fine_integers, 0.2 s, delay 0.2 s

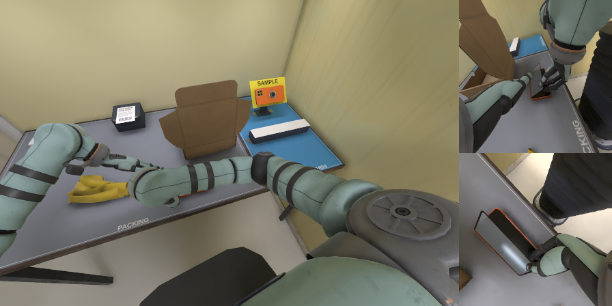R 430 1 53, 81 -13 -57, -57 5 -82, 0, tips 12 35 104, 18 45 105, 3 45 105. L 454 98 106, -44 5 -90, -22 96 16, 23, tips 47 -87 63, 22 -118 85, 4 -127 89. Base. Camera 115 -34 574, 56 -30 -77, -43 -90 4
43031,144,5293,-15713,17614,-9571,0,1240,3496,10435,1785,4470,10518,319,4502,10514,45436,9813,10623,3500,-26713,-1514,2278,4711,-8693,6296,2229,-11811,8452,381,-12651,8879,0,0,0

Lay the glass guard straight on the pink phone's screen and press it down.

42627,229,4255,-15707,17608,-9568,0,1254,3908,10299,1745,4104,10357,327,4373,10462,45360,9723,10473,3506,-26713,-1534,2294,4713,-8708,6309,2269,-12055,8122,384,-12862,8580,-1,10,1
